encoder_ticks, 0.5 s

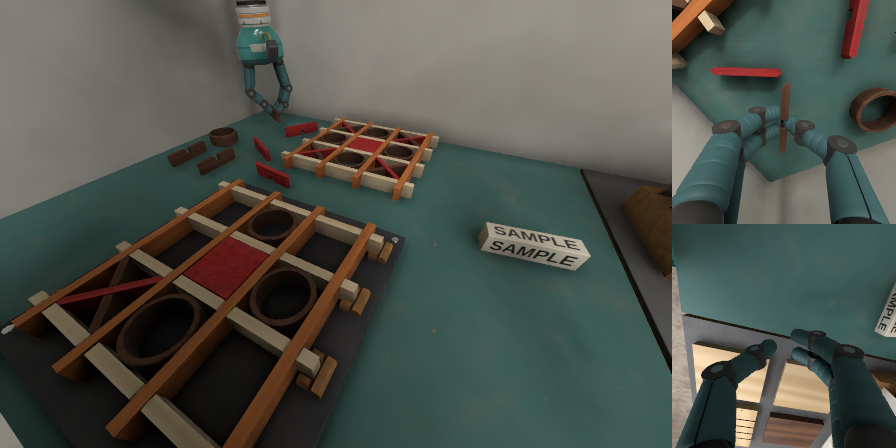R joints 86 53 -77 130 85 -84 64, 314 -101 920, 0 1 -100, 86 51 0, 15, tips 0 -17 145, 12 15 147, -12 16 146. L joints 82 75 -98 55 115 -66 -29, 512 562 874, 5 -1 -100, -94 34 -5, 0, tips 0 8 144, 12 -9 146, -12 -9 146. Torso joints 481. Base. Head 42 42. Camera 171 56 1042, 55 50 -67, 67 -74 0
3031,2654,1175,3530,3015,1097,2779,15,0,-17,145,12,15,147,-12,16,146,2978,2907,933,2669,3357,1298,1719,0,0,8,144,12,-9,146,-12,-9,146,481,0,0,2048,2527,2524

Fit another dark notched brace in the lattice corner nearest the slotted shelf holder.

3033,2655,1177,3531,3016,1096,2781,15,0,-17,145,12,15,147,-12,16,147,3082,3055,877,3107,3230,1361,1991,0,0,-22,124,12,16,133,-12,16,133,480,0,0,2048,2526,2524
